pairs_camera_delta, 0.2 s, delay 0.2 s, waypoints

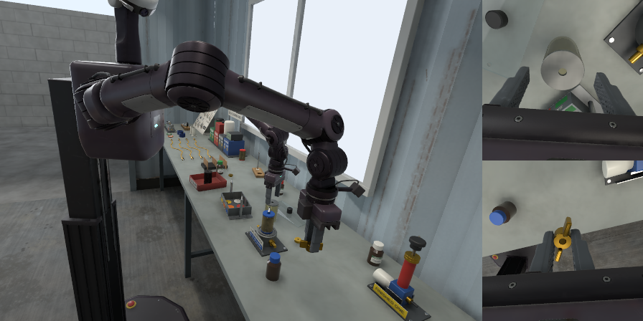R 171 201 632, -7 94 32, 23 33 -92, 20. L 138 162 1144, -7 94 32, -54 24 -81, 80. Base. Camera 626, 7 -94 -32

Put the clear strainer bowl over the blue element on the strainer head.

R: position x=+0 y=+0 z=+0 rotation rx=+0.2 ry=+0.1 rz=+0.1 grip=-18 | L: position x=-3 y=+41 z=+14 rotation rx=+0.2 ry=-0.3 rz=-0.2 | base forward=+0 left=+0 turn_left=+0.0
